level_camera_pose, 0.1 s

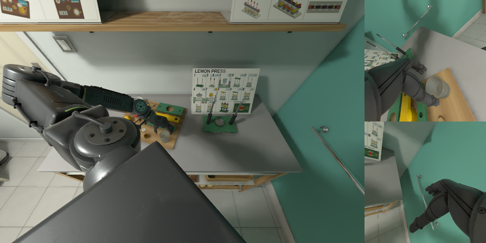R 501 255 67, 0 100 0, 74 0 67, 81, tips 13 -10 103, 18 89 104, 3 90 105, -11 90 102, -24 88 86. L -104 564 367, 0 100 0, -100 0 4, 71, tips 12 3 104, 20 -81 106, 6 -81 105, -8 -34 55, -18 -33 50. Base. Head 48 52. Camera 661, 0 79 61, 100 0 0
R625564267500600500574500567081t500500500i500500500m500500500r500500500l500500500 L474641342500600500400500504071t500500500i500500500m500500500r500500500l500500500 B500500500 E500500

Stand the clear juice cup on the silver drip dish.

L474642341500600500400500504071t500499500l501500499
